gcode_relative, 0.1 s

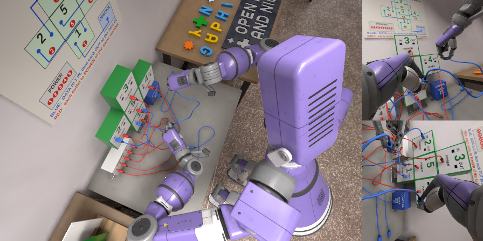R 556 -98 259, 53 -28 -80, 53 85 6, 1, tips 16 36 124, 16 60 125, 6 45 62, -10 43 55. L 461 50 201, 60 -53 -61, -73 -4 -68, 1, tips 14 -35 124, 16 -58 126, 7 -45 62, -10 -43 55. Base. Camera 236 282 1094, 21 -29 -93, -82 -58 -1

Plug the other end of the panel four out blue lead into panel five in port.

T1 G91 G1 X0.0 Y0.0 Z0.0 A0.0 B0.0 C0.0 S0.0
T2 G91 G1 X0.0 Y0.0 Z0.0 A0.0 B0.0 C0.0 S0.0
M100 (base) 2.3 4.6 -0.2
